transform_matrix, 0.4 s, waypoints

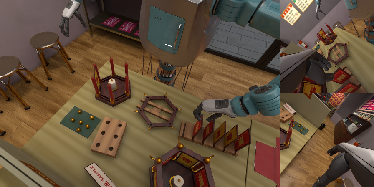R 400 -380 1035, 0 0 -100, 100 0 0, 96, tips 15 -12 123, 24 105 124, 6 106 125. L 371 389 966, 1 0 -100, -38 93 0, 18, tips 15 -30 125, 24 -63 125, 7 -63 126. Base. Camera 762 377 1500, -47 -38 -80, -66 75 3
right matrix: 0.000 1.000 0.000 0.400 1.000 0.000 0.001 -0.380 0.001 0.000 -1.000 1.035; gripper: 0.096; thumb: 0.015 -0.012 0.123; index: 0.024 0.105 0.124; middle: 0.006 0.106 0.125
left matrix: -0.927 -0.376 0.005 0.371 -0.376 0.927 -0.003 0.389 -0.004 -0.005 -1.000 0.966; gripper: 0.018; thumb: 0.015 -0.030 0.125; index: 0.024 -0.063 0.125; middle: 0.007 -0.063 0.126
base: 0.000 0.000 0.000

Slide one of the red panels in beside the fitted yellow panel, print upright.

right matrix: 0.000 1.000 0.000 0.400 1.000 0.000 0.000 -0.380 0.000 0.000 -1.000 1.035
left matrix: -0.930 -0.367 -0.004 0.370 -0.367 0.930 0.005 0.391 0.002 0.006 -1.000 0.926; thumb: 0.015 -0.030 0.124; middle: 0.007 -0.063 0.125
